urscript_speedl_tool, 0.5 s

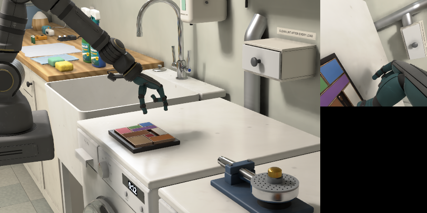R -31 439 1551, 15 93 -34, 91 0 41, 36, tips 13 6 105, 13 73 105, 5 37 62. Base. Camera 1373, -1 27 96, 100 4 0

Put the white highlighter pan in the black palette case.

speedl(in_tool([0.012, -0.001, -0.081, 0.00, 0.00, 0.00]), a=5)
rq_move(139)
set_thumb([0.000, 0.000, 0.000])
set_index([0.000, 0.000, 0.000])
set_middle([0.000, 0.000, 0.000])
set_base([0.000, 0.000, 0.000])
